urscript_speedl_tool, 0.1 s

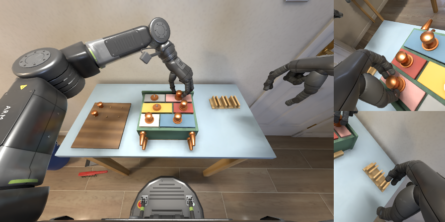R 342 239 247, 0 100 0, -33 0 94, 55, tips 15 12 125, 24 81 125, 6 82 125, -10 40 66, -22 39 59. L 52 333 353, -1 100 0, -89 -1 46, 30, tips 16 -24 125, 25 -69 126, 6 -69 125, -10 -43 56, -22 -42 51. Base. Head 0 46. Camera 468, 0 80 60, 100 0 0

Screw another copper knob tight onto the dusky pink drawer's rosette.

speedl(in_tool([-0.003, -0.001, 0.001, 0.00, 0.00, 0.00]), a=5) # right
rq_move(110) # right
set_thumb([0.000, 0.000, 0.000]) # right
set_index([0.000, 0.000, 0.000]) # right
set_middle([0.000, 0.000, 0.000]) # right
set_ring([0.000, 0.000, 0.000]) # right
set_little([0.000, 0.000, 0.000]) # right
speedl(in_tool([0.000, 0.000, 0.000, 0.00, 0.00, -1.78]), a=5) # left
rq_move(175) # left
set_thumb([0.000, 0.000, 0.000]) # left
set_index([0.000, 0.000, 0.000]) # left
set_middle([0.000, 0.000, 0.000]) # left
set_ring([0.000, 0.001, 0.012]) # left
set_little([0.000, 0.006, 0.016]) # left
set_base([0.000, 0.000, 0.00])
set_head([0.00, 0.00])
